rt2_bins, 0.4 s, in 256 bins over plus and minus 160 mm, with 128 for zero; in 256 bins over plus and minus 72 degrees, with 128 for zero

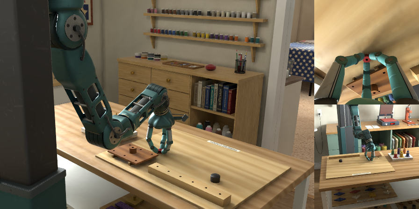R 543 -72 866, 0 0 -100, -100 -9 0, 16, tips 0 -16 153, 14 8 153, -15 9 153. Base. Camera -633 -582 1404, 88 39 -27, 42 -91 2

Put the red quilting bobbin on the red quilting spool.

0 128 128 146 128 128 128 255 128 130 127 126 127 127 130 127 127 128 128 128
